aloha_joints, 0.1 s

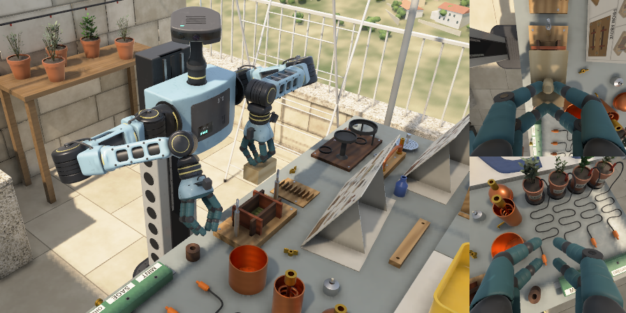R joints 89 94 -70 132 -106 87 -36, 437 -392 239, 51 -21 -83, -31 -95 5, 16, tips 19 -16 131, 19 16 131, -19 16 131, -19 -16 131. L joints 115 2 -87 86 -66 95 85, 369 -82 268, 0 0 -100, 100 -1 0, 9, tips 19 13 129, 19 -12 130, -19 -5 127, -19 5 127. Torso joints 606. Base. Camera 1037 -1055 1008, -52 67 -53, 78 62 3
[2.002, 0.041, -1.519, 1.509, -1.145, 1.659, 1.492, 0.08, 0.019, 0.013, 0.129, 0.019, -0.012, 0.130, -0.019, -0.005, 0.127, -0.019, 0.005, 0.127, 1.551, 1.638, -1.216, 2.306, -1.857, 1.522, -0.622, 0.14, 0.019, -0.016, 0.131, 0.019, 0.016, 0.131, -0.019, 0.016, 0.131, -0.019, -0.016, 0.131, 0.606, 0.000, 0.000, 0.000]

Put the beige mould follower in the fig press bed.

[2.003, 0.040, -1.519, 1.509, -1.144, 1.661, 1.492, 0.00, 0.019, -0.011, 0.116, 0.019, 0.028, 0.098, -0.019, 0.025, 0.103, -0.019, -0.025, 0.103, 1.551, 1.637, -1.216, 2.305, -1.856, 1.523, -0.622, 0.14, 0.019, -0.015, 0.131, 0.019, 0.016, 0.131, -0.019, 0.016, 0.131, -0.019, -0.016, 0.131, 0.606, 0.000, 0.000, 0.000]
